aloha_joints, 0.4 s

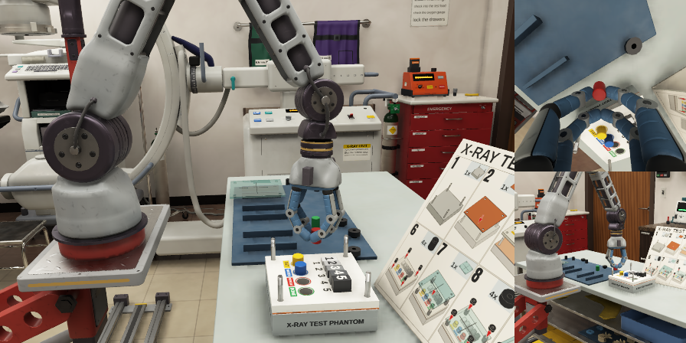R joints 3 23 128 -8 31 34, 686 -42 81, -4 -7 -100, 86 -51 0, 14, tips 18 -16 147, 18 14 147, -18 6 143, -18 -5 143. Torso joints 425. Base. Camera 540 -774 405, 5 96 -26, 100 -6 -3
[0.059, 0.400, 2.231, -0.136, 0.548, 0.598, 0.11, 0.018, -0.016, 0.147, 0.018, 0.014, 0.147, -0.018, 0.006, 0.143, -0.018, -0.005, 0.143, 0.425, 0.000, 0.000, 0.000]

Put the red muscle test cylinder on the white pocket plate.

[0.393, 0.316, 2.270, -0.043, 0.551, 0.190, 0.00, 0.018, -0.004, 0.142, 0.018, -0.004, 0.139, -0.018, -0.002, 0.139, -0.018, 0.003, 0.139, 0.425, 0.000, 0.000, 0.000]
